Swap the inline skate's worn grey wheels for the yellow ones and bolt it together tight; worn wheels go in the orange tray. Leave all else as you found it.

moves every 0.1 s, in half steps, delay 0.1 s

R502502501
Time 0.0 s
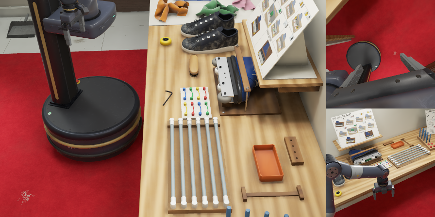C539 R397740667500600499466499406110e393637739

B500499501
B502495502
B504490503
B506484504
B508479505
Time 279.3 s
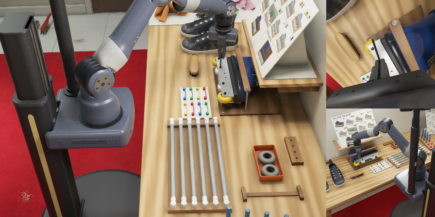C539 R552758648501600503598500480004e489662605

R475500497500398500500
R476500492500396500500
R478500486500396500500
R480500483502394501500
R484500481502396501500
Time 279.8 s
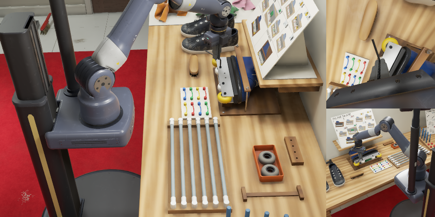C539 R546758646498600502572500569004e486659605

R487502478500396500500
R493502475500396500500
R498500476500400500500
R500500480500420500500
R500500487500448500500
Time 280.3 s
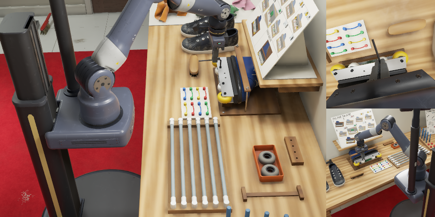C539 R544759641497600499486500599004e485657602

R500500493500474500500
hold
R498502499
R498506499
hold
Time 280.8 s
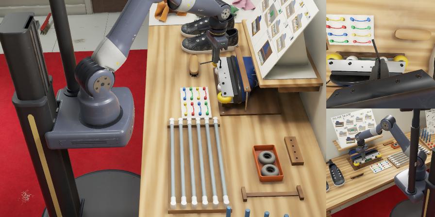C539 R544759639497600499469500595004e485657602

R498504499
R498504499
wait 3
R498504499
hold
R498506499
R497506500500512500500
R496506505500528500500
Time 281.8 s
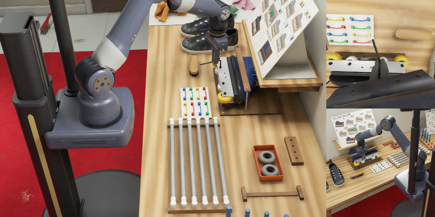C539 R544759639497600499470500595004e485657602

R497506508500540500500
R497502510502546501500
R497500510502550501500
R499500512500550500500
R500500513500552500500
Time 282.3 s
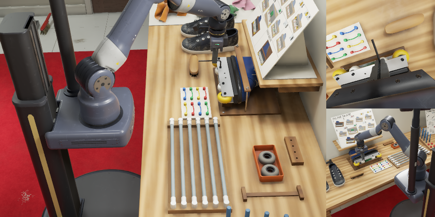C539 R544760642497600500509500600004e485658603

R502500511501552498500
R501500508501542498500
R501500506501528498500
R501500506503522500500
R501500506503522500500
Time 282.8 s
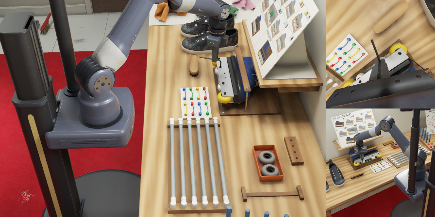C539 R545760644497600501541501591004e486658604

R501502506501522498500
R501502506501522498500
R501500506501522498500
R501500506501522498500
R501500506501522498500
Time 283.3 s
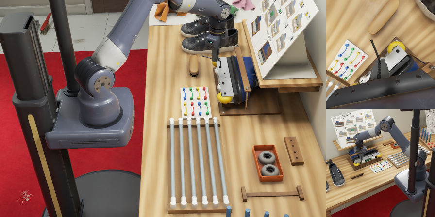C539 R545760645498600501555500584005e486659604

R502500507503522500500
R502500507503522500500
R502500507501522498500
R504500508501522498500
R504500508503524500500
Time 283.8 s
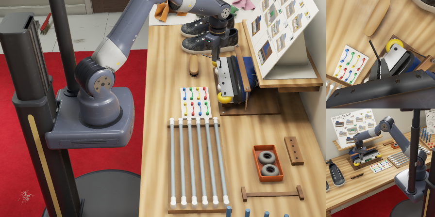C539 R545760645498600501567501574006e486659605

R506500509503524500500
R507500510504522498500
R509500512502522497500
R509500512502524497500
R510500513505524496500
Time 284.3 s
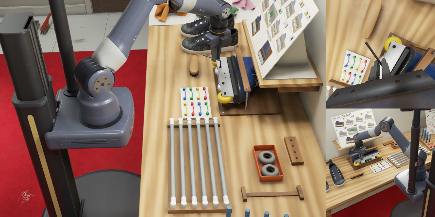C539 R545760645497600500578502563010e487660605

R500502500500500500500
hold
hold
hold
hold
R500502503504482498500
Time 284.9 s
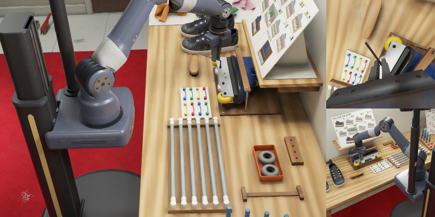C539 R545760645496600500577503563010e487660605

R501502506508458496500
R499502502507448498500
R496502495504452498500
R496500495501468498500
R498498496501484498500
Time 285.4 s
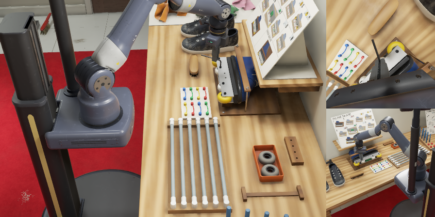C539 R545760645497600502550500587004e486659604

R498494499
R498490496502496501500
R498490486500486500500
R499492472500474500500
R497496453500470500500
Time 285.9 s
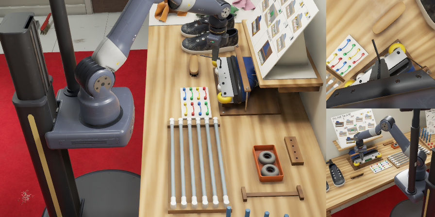C539 R545758643497600502539500592004e485657603

R497500438500470500500
R496502428500468500500
R498500422500468500500
R499500424500470500500
R500502433500472500500
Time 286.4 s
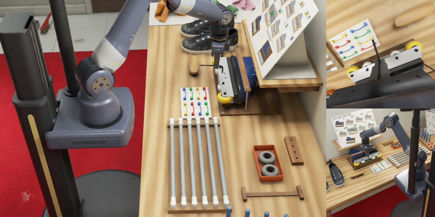C539 R545758627497600501510499599004e484653595

R500506450500476500500
R499506467500484500500
R498504483
hold
hold
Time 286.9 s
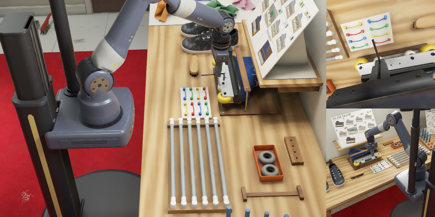C539 R545759615497600500492499600004e484651589

hold
R500502497
hold
hold
R498500499
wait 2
R492500487
R489500477
R492500481
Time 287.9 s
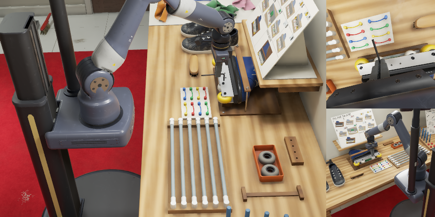C539 R544759614497600500492500600004e483650589

R498502493
R498504499
R498506499
hold
R498504499
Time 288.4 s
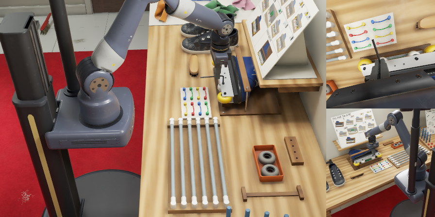C539 R544759612497600500493499600004e483650588

R498506499
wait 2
R497506500500502500500
R498506503500514503500
R498506506502528504500
R500506507502538504500
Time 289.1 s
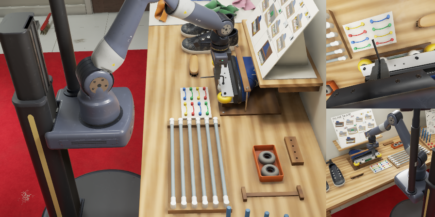C539 R544759612497600500497500600004e483650588

R498506509502542504500
R500506510502544501500
R501506508502544501500
R501506508502544501500
R501506508502544501500
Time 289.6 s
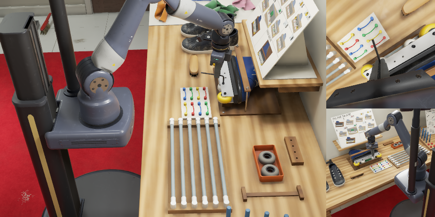C539 R544759615497600503535498594004e484650589

R504506508500544500500
R504506508500544503500
R505506506502544501500
R505506506502544501500
R505506506502544501500
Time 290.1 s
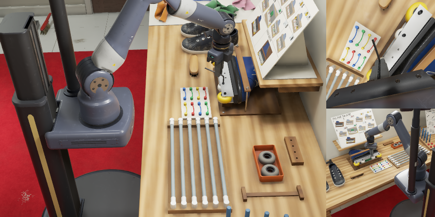C539 R546759617498600504569498572004e484651589

R506502505500546500500
R506500505500548500500
R509500504500550500500
R510500503500554500500
R510500503501554498500
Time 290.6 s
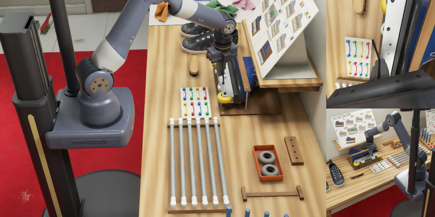C539 R548760618499600505594499535004e485652590

R512500501501554498500
R511500498500554500500
R511500498500554500500
R511500496501554498500
R511500496501554498500
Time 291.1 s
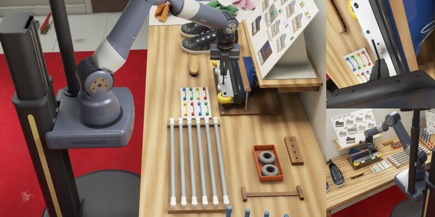C539 R551760619502600505599499485004e486653590

R509500494500552500500
R505500496500532500500
hold
hold
hold
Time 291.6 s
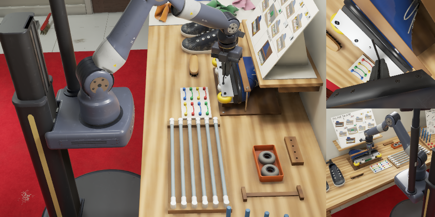C539 R553760618504600504588499453004e487653590

hold
R497500500500486500500
R493500502500472500500
R493500502500474500500
R494498501501486498500
R497494500501494498500
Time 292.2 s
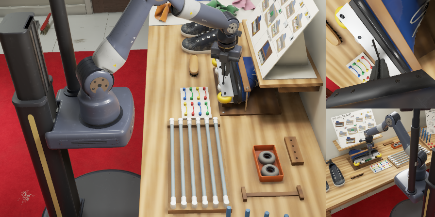C539 R553760619503600504594499467004e487653590

R496490499500492500500
R490494500500464500500
R483498500500432500500
R481502498500418500500
R481502496500416500500
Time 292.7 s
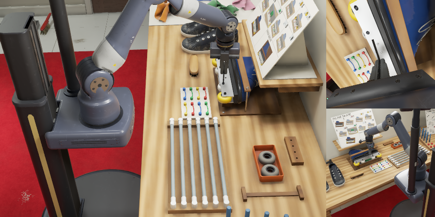C539 R551758619502600505600498496004e485652590

R479502492500414500500
R480500490502418501500
R486500492502436501500
R490500493501458498500
R495502496501480498500
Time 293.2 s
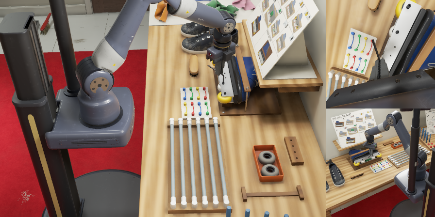C539 R546758618498600505577499564004e484651589

R497502498500494500500
R500504497
R498504499
R498504499
R498504499
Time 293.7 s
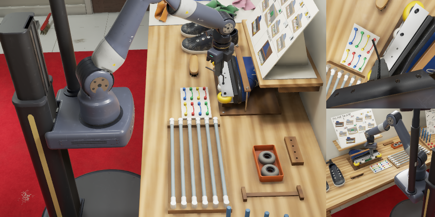C539 R546759617497600505570498571004e484651589

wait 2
R498504499
R498504499
R498504499
R498506499
R502506501502512501500
R504504505500528500500
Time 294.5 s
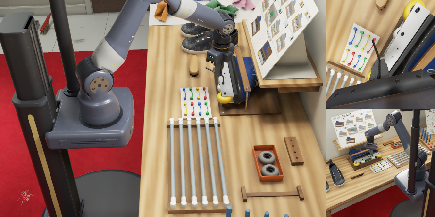C539 R546760617498600504571499570004e484651589

R506500505500540500500
R508500506501548498500
R509500504501552498500
R509500504500554500500
R510500503500554500500
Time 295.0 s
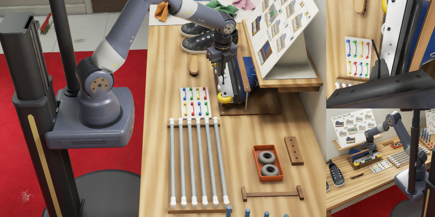C539 R548760618499600505593499536004e485652590

R512500501501554498500
R512500501501556498500
R513500500500554500500
R508500499500542500500
R506500499501528498500
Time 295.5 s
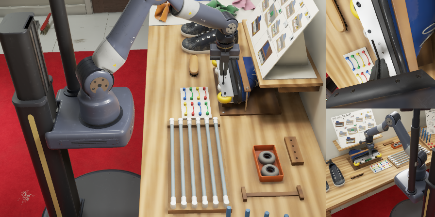C539 R551760619501600505599499489004e486653590

R504500498501522498500
R504500498501520498500
R504500498500520500500
R504500498500522500500
R504500498501522498500
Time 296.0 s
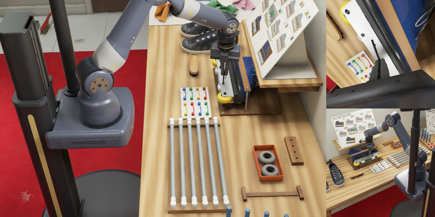C539 R552760619502600505596499473004e487653590

R505500496500522497500
R505500496500522500500
R505500496500522500500
R505500496500522497500
R505500496500520497500
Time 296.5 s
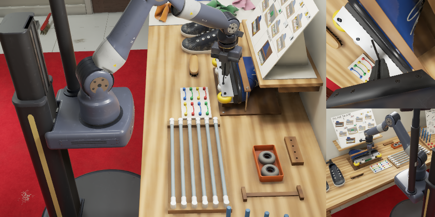C539 R553760618503600505590499457004e487654590

R502500497500514500500
hold
hold
hold
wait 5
R496500499501480498500
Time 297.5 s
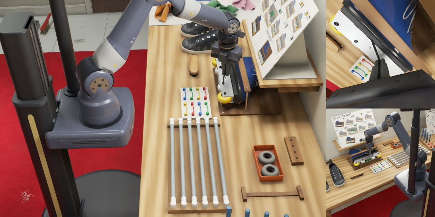C539 R553760618503600504587499451004e487654590

R490500503501458498500
R490500503500464500500
R494498501500482500500
R497494500
R497490500500492500500
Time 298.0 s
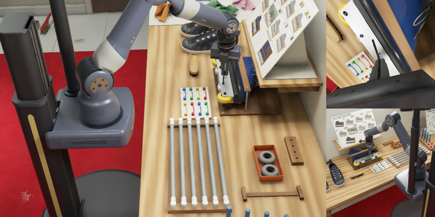C539 R552760619503600505596499472004e486653590

R490494500500464500500
R483498500500432500500
R480500497501416498500
R479502494500414500500
R479502492500416500500
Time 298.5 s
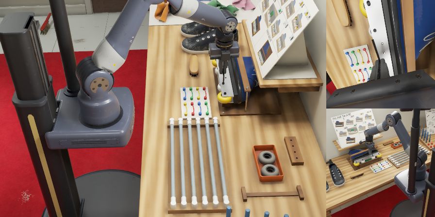C539 R549758619501600506599498516004e485652590

R482500491500418500500
R486500489500434500500
R492502491500458500500
R496502495502480501500
R497502498500494500500
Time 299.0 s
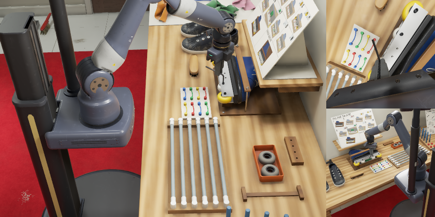C539 R545758617497600504569499572004e484651589

R498504499
R498504499
R498504499
R498504499
hold
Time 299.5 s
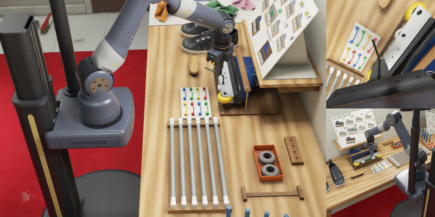C539 R545759617497600504567499574004e484651589

hold
R498504499
hold
R498504499
R498504499502502501500
R502506501503512500500
R502506504503526500500
R505504506500538500500
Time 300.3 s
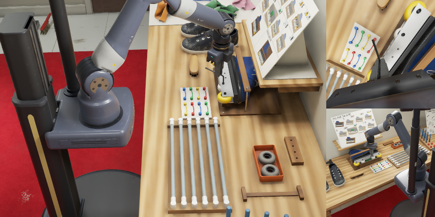C539 R546759617498600504570498571004e484651589

R506500505500544500500
R506500505502544501500
R509500504502546501500
R511500506501552498500
R512500504501550498500
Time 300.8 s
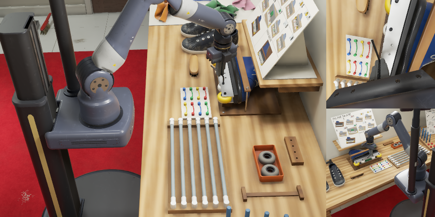C539 R547760618499600505591499541004e485652590

R509500502501538498500
R507500500501528498500
R507500500501524498500
R507500500501522498500
R507500500501522498500
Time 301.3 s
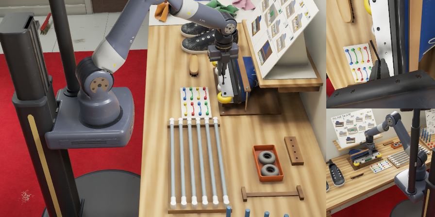C539 R549760619500600505599499513005e486652590

R507500500501522498500
R507500500501520498500
R510500500501520498500
R510500500500522497500
R510500500501522496500
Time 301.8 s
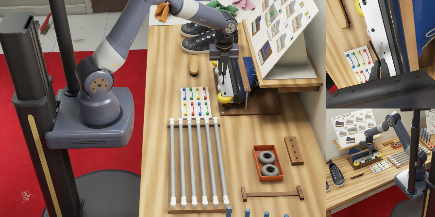C539 R550760619500600505600500499006e486653590

R510500500501522496500
R511500498501524498500
R512500497501534498500
R515500496500544497500
R518500496501540496500
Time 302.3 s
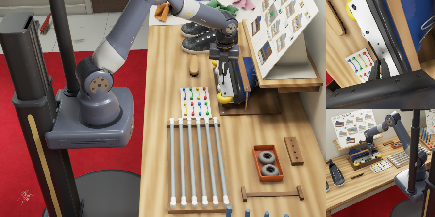C539 R550760619501600505598500480008e486653590

R520500497501530496500
R501502498500494500500
hold
hold
hold
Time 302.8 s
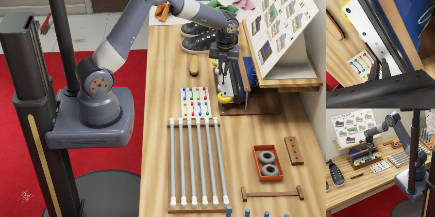C539 R550760619499600505596502473010e487653590

hold
R504502498501482496500
R506502499500458493500
R501502498500448493500
R497502498501450496500
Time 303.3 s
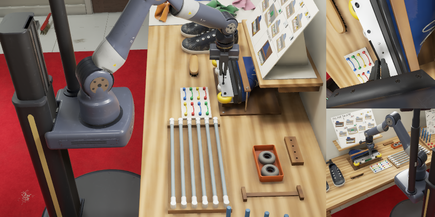C539 R550760619501600505600499495005e486653590

R495500496500468500500
R497498498500484500500
R497494498
R498490496500492497500
R490490487498456499500
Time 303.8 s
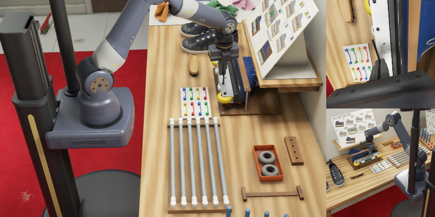C539 R550759619501600505599498517004e485652590

R482494474500416500500
R479496457500400500500
R482500444500398500500
R487500438500396500500
R490500436499398502500
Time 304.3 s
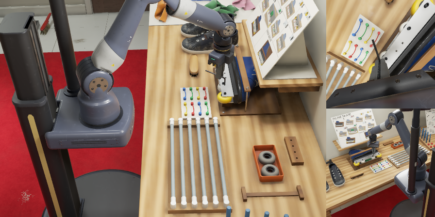C539 R546758609498600504555498583004e483649586

R494504448499422502500
R497508463500448500500
R500506483500474500500
hold
R498502499
